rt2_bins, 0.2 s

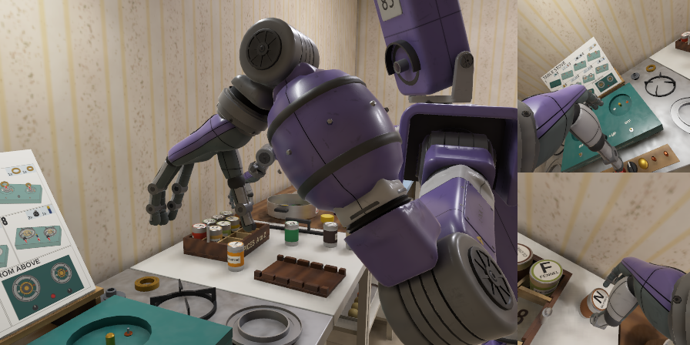R 701 -408 918, 0 0 -100, 98 -20 0, 37, tips 15 11 124, 15 82 125, 7 43 74, -10 40 66. L 370 443 1146, 0 0 -100, -100 0 0, 96, tips 15 12 123, 21 -106 124, 4 -106 125, -13 -107 122. Base. Camera 124 882 1292, 36 -92 -17, -93 -36 -1

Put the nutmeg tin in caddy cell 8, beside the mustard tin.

0 128 128 119 128 128 128 157 128 128 128 128 128 128 128 128 128 128 128 128 128 128 128 128 128 128 0 128 128 128 128 128 128 128 128 128 128 128 128 128 128 128
